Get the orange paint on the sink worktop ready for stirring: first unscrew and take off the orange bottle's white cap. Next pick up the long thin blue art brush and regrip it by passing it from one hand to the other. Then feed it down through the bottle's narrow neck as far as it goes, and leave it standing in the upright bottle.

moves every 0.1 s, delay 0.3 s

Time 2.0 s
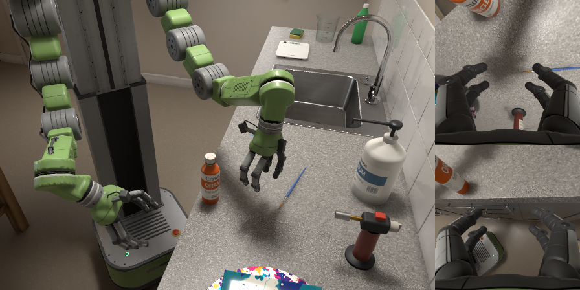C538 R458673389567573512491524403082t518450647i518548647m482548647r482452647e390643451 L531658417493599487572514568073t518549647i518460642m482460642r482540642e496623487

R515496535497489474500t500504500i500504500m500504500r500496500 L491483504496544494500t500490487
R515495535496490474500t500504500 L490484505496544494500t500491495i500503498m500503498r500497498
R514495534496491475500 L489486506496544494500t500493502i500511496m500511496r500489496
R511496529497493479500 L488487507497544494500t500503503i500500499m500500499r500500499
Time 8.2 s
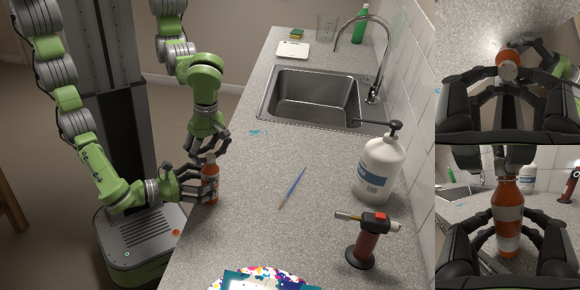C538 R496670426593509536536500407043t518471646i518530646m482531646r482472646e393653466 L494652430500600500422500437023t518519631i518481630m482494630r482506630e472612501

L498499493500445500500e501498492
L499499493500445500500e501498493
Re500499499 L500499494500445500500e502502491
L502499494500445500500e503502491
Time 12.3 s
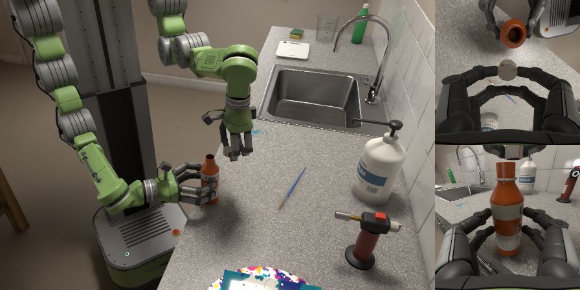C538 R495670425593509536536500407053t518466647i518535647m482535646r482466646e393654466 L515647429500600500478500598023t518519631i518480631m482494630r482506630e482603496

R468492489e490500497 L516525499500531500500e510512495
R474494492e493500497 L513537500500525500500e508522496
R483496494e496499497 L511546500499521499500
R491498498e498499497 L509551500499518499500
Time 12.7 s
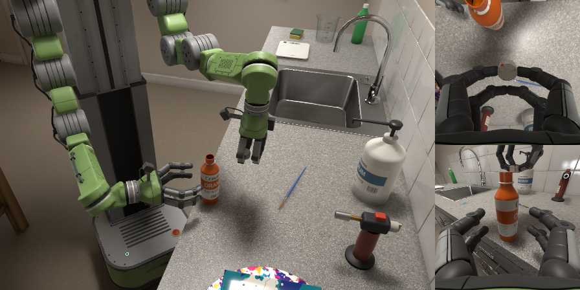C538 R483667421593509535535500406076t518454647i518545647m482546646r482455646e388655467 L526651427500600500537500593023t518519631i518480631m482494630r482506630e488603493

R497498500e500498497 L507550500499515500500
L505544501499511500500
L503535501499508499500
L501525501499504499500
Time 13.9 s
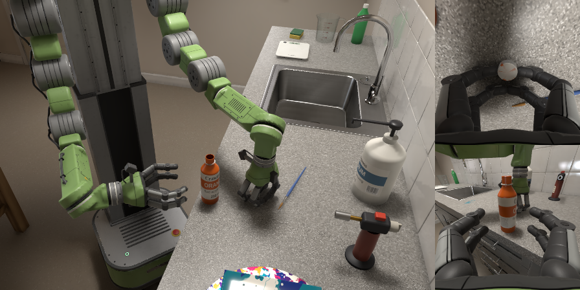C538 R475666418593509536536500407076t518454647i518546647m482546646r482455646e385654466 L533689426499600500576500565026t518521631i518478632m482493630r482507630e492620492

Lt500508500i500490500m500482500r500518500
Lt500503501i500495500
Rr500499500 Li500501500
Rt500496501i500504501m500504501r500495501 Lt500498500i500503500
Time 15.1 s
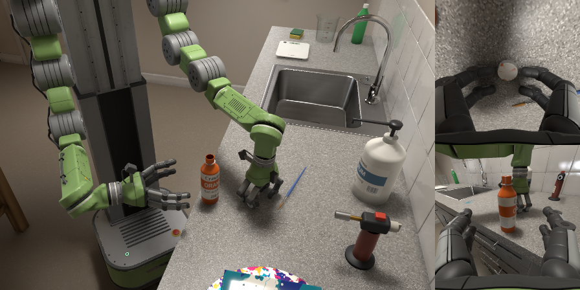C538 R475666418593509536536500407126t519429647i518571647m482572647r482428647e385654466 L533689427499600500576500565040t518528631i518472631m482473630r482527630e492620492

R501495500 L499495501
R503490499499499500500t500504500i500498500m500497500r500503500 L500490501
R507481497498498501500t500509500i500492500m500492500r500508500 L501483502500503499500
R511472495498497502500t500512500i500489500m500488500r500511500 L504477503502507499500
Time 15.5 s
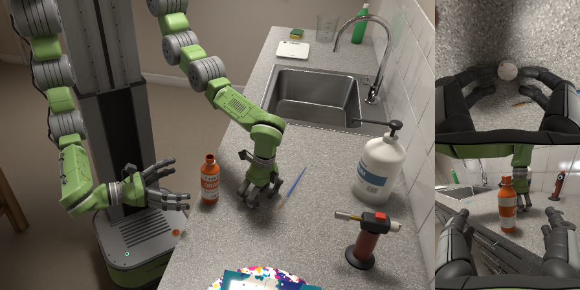C538 R475666418593509536536500407126t519426647i518573647m482573647r482426647e385654466 L533689427499600500576500565040t518528631i518472631m482473630r482527630e492620492

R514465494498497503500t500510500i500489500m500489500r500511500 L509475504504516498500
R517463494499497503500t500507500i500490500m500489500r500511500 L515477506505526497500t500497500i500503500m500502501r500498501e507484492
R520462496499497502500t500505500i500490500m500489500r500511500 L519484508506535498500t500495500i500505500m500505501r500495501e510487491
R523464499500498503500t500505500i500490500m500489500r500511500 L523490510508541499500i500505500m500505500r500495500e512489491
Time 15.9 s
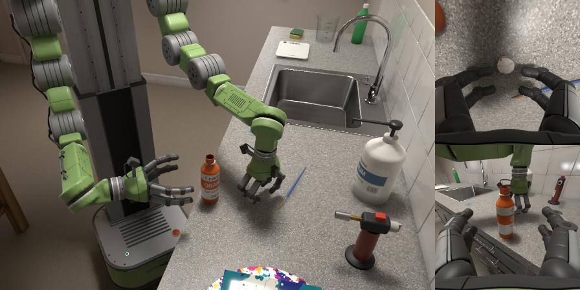C538 R478658416592511538538499408115t519435647i518566647m482565647r482434647e388652463 L534683427500600501579499561040t518528631i518472631m482473630r482527630e492617492

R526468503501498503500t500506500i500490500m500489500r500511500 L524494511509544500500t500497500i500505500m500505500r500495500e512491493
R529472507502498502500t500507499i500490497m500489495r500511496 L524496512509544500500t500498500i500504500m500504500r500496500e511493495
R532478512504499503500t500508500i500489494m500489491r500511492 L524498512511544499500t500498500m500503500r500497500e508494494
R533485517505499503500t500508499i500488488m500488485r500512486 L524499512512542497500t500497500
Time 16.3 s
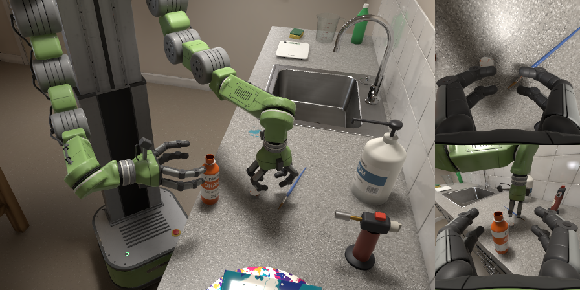C538 R487642414590516542542500409094t519444647i518553647m482552647r482448647e394646455 L543676430506599509599493516031t518524631i518476631m482476631r482524631e496611489

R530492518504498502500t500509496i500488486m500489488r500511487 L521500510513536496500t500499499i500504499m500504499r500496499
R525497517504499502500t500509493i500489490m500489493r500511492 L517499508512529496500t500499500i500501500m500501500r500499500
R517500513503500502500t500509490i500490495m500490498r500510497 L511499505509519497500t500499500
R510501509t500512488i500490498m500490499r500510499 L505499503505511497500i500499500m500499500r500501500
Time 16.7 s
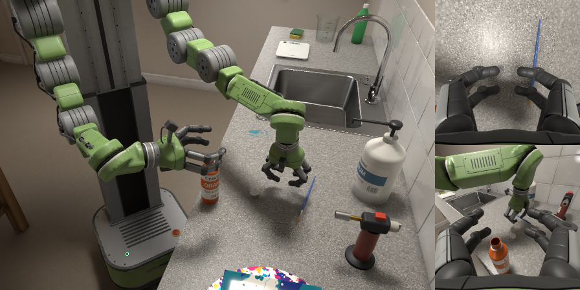C538 R501633419588517545545506411070t519453647i518538641m482536638r482463639e403641452 L554675435516597518587495451025t518521631i518480631m482480631r482520631e499608487

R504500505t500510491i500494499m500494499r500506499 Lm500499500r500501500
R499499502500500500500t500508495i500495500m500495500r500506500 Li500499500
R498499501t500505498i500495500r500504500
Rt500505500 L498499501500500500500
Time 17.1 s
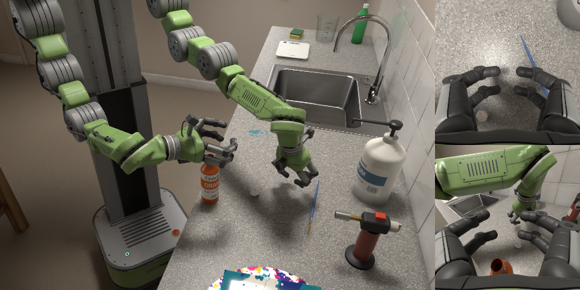C538 R510633425586518547545512412043t518466636i518525631m482524631r482476631e408640453 L561675437527593525567500426022t518520631i518481630m482481631r482519631e500606485

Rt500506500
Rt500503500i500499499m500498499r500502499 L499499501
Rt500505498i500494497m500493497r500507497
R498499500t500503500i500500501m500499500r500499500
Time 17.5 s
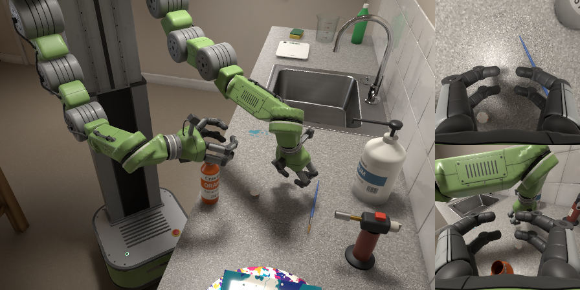C538 R511633425586518547545512412028t518475631i518519631m482519631r482481631e408640454 L561675437527593525567500425023t518520631i518480630m482481631r482519631e500606485

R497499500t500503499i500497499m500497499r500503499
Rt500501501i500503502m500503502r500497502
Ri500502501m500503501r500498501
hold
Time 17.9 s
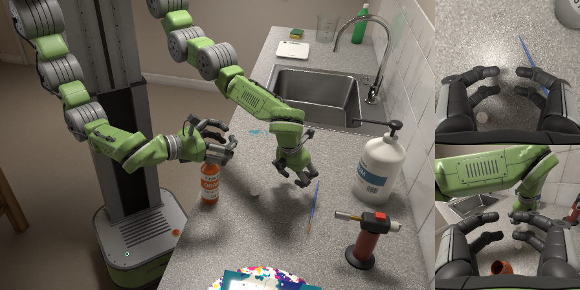C538 R511633425586518547545512412019t518481630i518515629m482515629r482485629e408640454 L561675437527593525566500425023t518520631i518480630m482481631r482519631e500606485

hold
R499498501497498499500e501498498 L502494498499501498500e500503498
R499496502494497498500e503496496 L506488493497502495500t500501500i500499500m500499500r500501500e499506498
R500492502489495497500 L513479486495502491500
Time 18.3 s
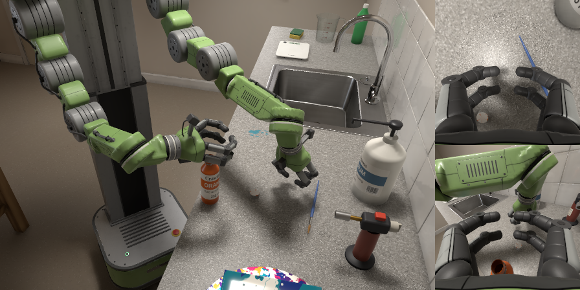C538 R510633425586518547545512412020t518482631i518518631m482518631r482483631e407640454 L561675437527593525567500425023t518520631i518480630m482481631r482519631e500606485

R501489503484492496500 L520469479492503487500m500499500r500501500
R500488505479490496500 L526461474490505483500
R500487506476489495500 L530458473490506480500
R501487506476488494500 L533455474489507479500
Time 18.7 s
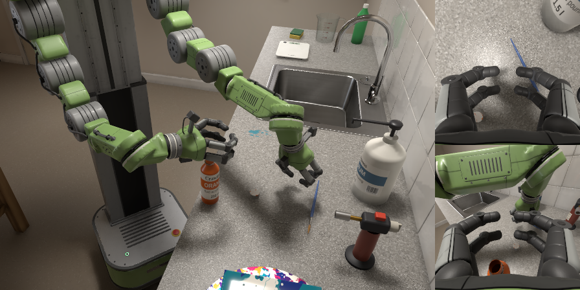C538 R510631425585520549550502413020t518482631i518518631m482518631r482482631e409638452 L565670433535592520565492424024t518520631i518480630m482480631r482520631e499607485

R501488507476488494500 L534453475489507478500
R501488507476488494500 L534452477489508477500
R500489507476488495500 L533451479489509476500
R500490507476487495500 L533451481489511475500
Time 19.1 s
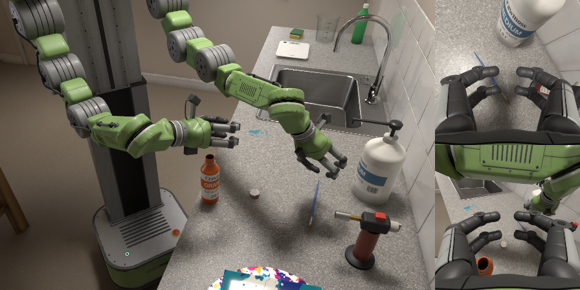C538 R511627427578531554562470427020t518482631i518518631m482518631r482482631e413632449 L579652421560580503552464422025t518520631i518480631m482480631r482520631e498607484

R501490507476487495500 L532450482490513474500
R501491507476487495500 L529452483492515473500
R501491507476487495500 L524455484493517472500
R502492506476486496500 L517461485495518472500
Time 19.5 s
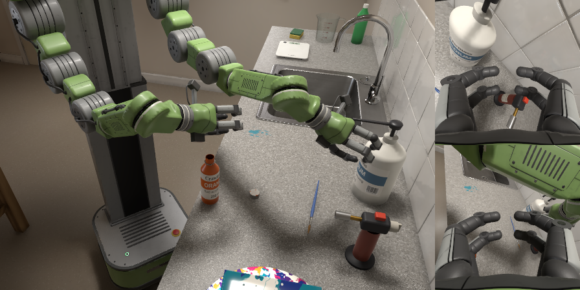C538 R511622430572544554569442456020t518482631i518518631m482518631r482482631e418627448 L595630410582554483525439425025t518521631i518479631m482480631r482520631e500609484

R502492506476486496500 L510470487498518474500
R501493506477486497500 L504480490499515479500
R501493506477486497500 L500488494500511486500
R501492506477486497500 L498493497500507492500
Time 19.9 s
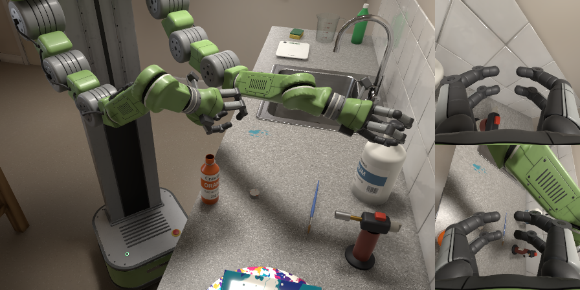C538 R513619433565558549569427495020t518482631i518518631m482518631r482482631e423622448 L606610402590516459480431430025t518521631i518479631m482480631r482520631e503614488

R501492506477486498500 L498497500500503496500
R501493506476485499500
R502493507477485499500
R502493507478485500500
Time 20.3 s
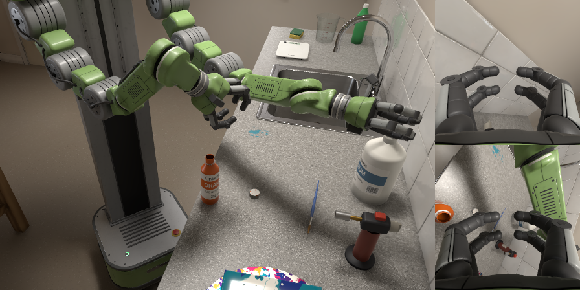C538 R514617435559571539561429535020t518482631i518518631m482518631r482482631e428617450 L608604397583497444454438436025t518521631i518479631m482480631r482520631e505616491

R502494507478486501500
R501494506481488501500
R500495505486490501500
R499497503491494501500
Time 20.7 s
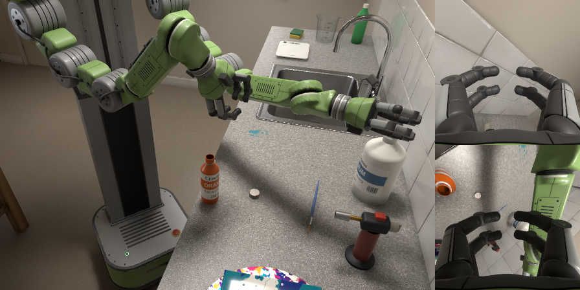C538 R515615437552581525548447570020t518482631i518518631m482518631r482482631e433613454 L608604397582496444453439436025t518521631i518479631m482480631r482520631e505617491

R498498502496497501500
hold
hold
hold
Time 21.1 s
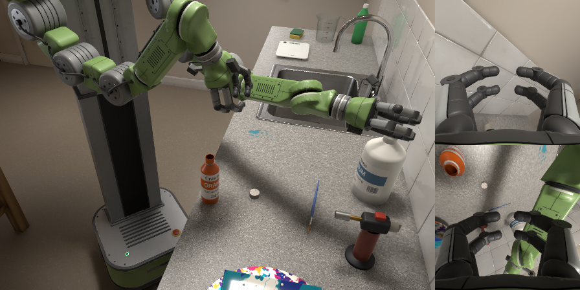C538 R516613438548587514537466587020t518482631i518518631m482518631r482482631e436611458 L608604398582496444453439436025t518521631i518479631m482480631r482520631e505617491

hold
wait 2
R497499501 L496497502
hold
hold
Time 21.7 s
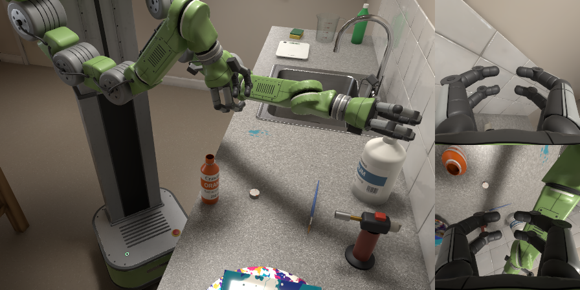C538 R516613438548587514536467587020t518482631i518518631m482518631r482482631e437611458 L608604398582496444453439436025t518521631i518479631m482480631r482520631e505617491

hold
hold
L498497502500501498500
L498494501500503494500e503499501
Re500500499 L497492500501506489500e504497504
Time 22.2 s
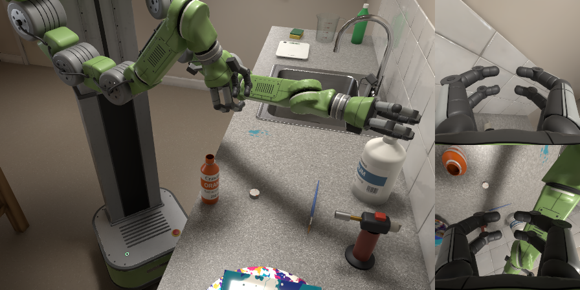C538 R516613438548587514536467587020t518482631i518518631m482518631r482482631e437611458 L607603398582496443453439436025t518521631i518479631m482480631r482520631e505617491

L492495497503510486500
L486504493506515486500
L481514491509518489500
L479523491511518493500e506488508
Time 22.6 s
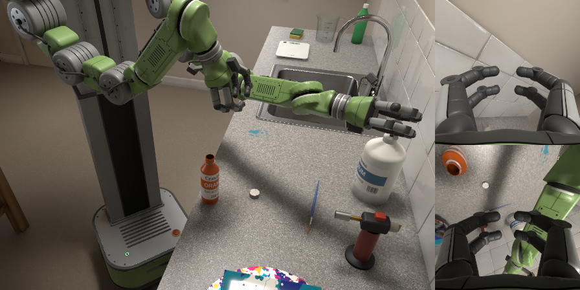C538 R516613438548587514536467587020t518482631i518518631m482518631r482482631e437611459 L607601397579489440445444438025t518521631i518479631m482480631r482520631e506617492

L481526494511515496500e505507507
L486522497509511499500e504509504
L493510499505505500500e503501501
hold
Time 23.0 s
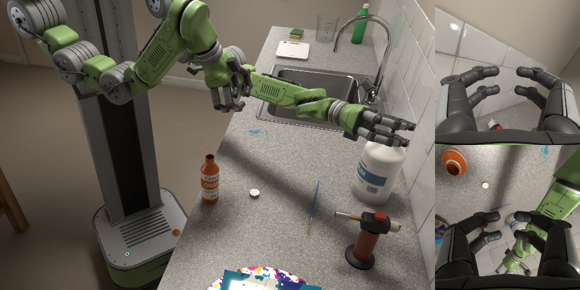C538 R516613438548587514536467587020t518482631i518518631m482518631r482482631e437611458 L600607393560486421424462448025t518521631i518479631m482480631r482520631e507613497

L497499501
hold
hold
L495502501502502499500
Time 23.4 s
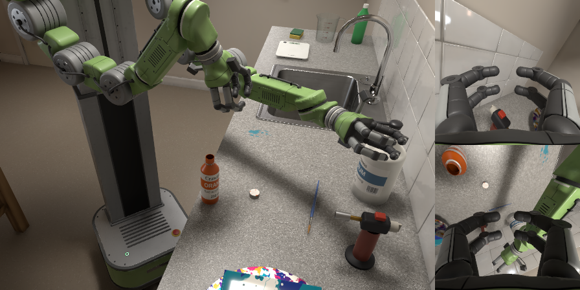C538 R516613438548587514536467587020t518482631i518518631m482518631r482482631e437611458 L597614391552493415418467453025t518521631i518479631m482480631r482520631e508616498

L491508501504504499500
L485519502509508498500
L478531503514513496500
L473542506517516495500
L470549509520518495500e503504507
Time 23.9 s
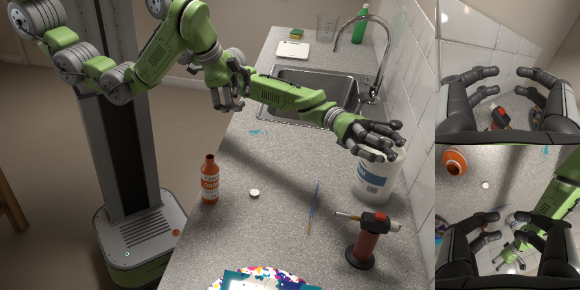C538 R516613438548587514536467587020t518482631i518518631m482518631r482482631e437611458 L595616391550495413417469454025t518521631i518479631m482480631r482520631e507616499

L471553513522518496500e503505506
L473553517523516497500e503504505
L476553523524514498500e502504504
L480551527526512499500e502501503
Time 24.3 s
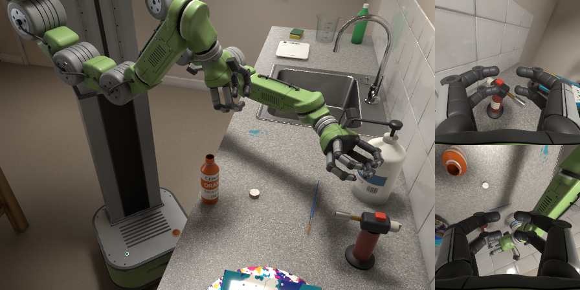C538 R516613438548587514536467587020t518482631i518518631m482518631r482482631e437611458 L584634393530515406407484468025t518521631i518479631m482480631r482520631e507617503

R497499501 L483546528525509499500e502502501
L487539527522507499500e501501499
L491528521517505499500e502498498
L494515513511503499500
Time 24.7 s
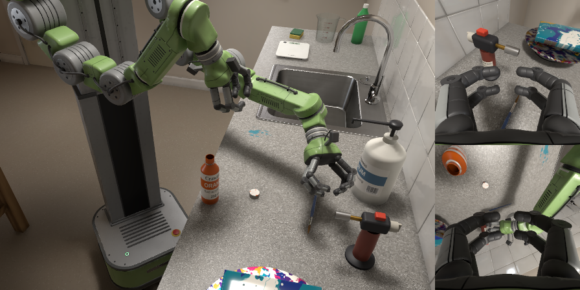C538 R516613438548587514536467587020t518482631i518518631m482518631r482482631e437611458 L574659402511548413401496485025t518521631i518479631m482480631r482520631e507619505

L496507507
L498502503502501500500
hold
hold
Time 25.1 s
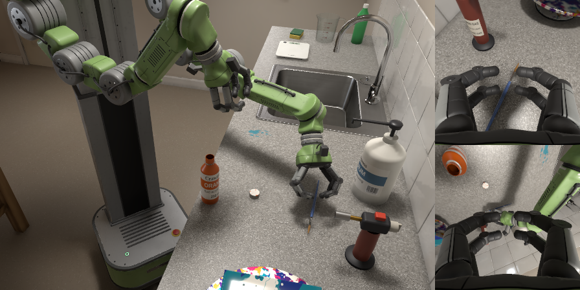C538 R516613438548587514536467587020t518482631i518518631m482518631r482482631e437611458 L570673411506568427400500492025t518521631i518479631m482480631r482520631e506620506

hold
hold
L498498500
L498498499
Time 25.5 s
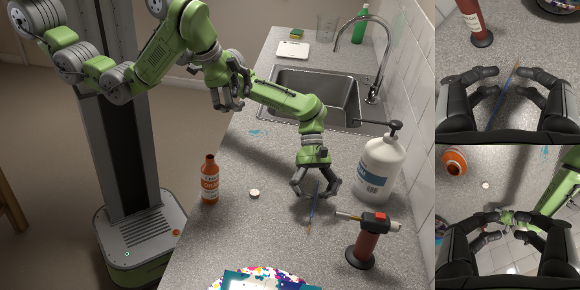C538 R516613438548587514536467587020t518482631i518518631m482518631r482482631e437611458 L570674412505569428400500493025t518521631i518479631m482480631r482520631e507620506

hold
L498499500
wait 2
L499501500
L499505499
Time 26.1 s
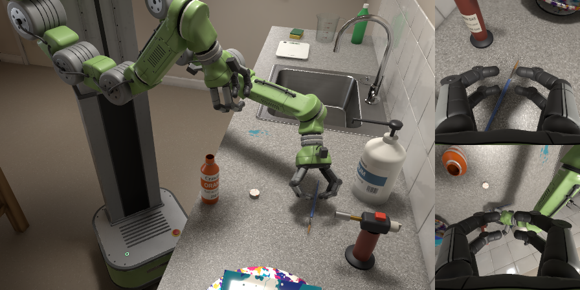C538 R516613438548587514536467587020t518482631i518518631m482518631r482482631e437611458 L570674412505569428400500493025t518521631i518479631m482480631r482520631e507620505

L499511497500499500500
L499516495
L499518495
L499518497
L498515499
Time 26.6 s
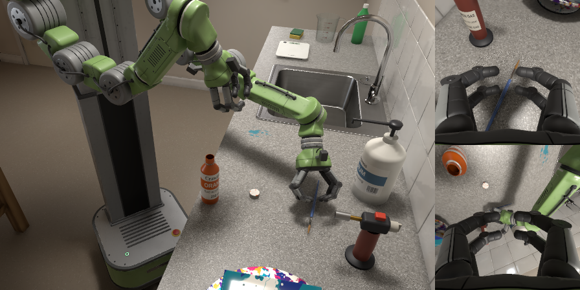C538 R516613439548587514536467587020t518482631i518518631m482518631r482482631e437611458 L570677411506569428400500492025t518521631i518479631m482480631r482520631e508620504

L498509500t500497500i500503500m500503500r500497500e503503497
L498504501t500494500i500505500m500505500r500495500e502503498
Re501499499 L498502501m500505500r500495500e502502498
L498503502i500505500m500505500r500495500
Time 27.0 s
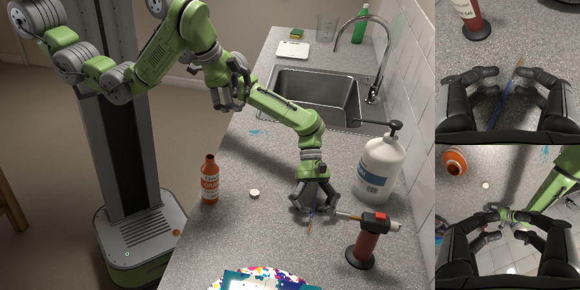C538 R516613438548587514536467587020t518482631i518518631m482518631r482482631e437611458 L571685409506570428400500492025t518521631i518479631m482480631r482520631e509621502

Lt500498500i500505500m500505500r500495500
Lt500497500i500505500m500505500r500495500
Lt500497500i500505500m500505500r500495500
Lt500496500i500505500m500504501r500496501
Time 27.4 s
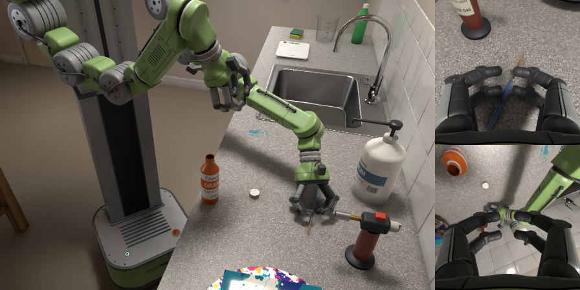C538 R516613439548587514536467587020t518482631i518518631m482518631r482482631e437611458 L571686409506569428400500492014t518515631i518484631m482484630r482516630e510622502

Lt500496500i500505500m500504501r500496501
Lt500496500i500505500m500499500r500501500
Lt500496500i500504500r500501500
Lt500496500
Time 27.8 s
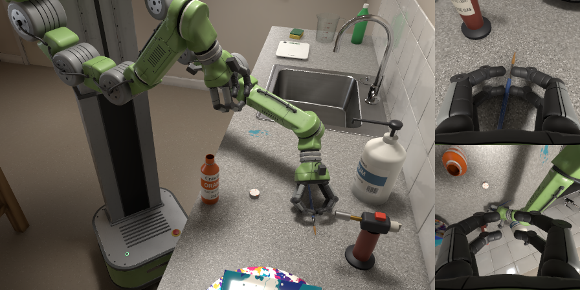C538 R516613439548587514536467587020t518482631i518518631m482518631r482482631e437611458 L571686409506569428400500492005t518511631i518490631m482489630r482511630e510622502

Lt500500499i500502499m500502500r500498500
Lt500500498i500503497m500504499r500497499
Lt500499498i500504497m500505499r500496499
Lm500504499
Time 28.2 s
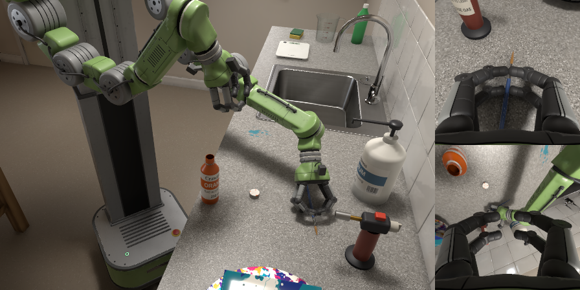C538 R516613438548587514536467587020t518482631i518518631m482518631r482482631e437611458 L571686409506569428400500492000t518507631i518494631m482489630r482511630e510622502

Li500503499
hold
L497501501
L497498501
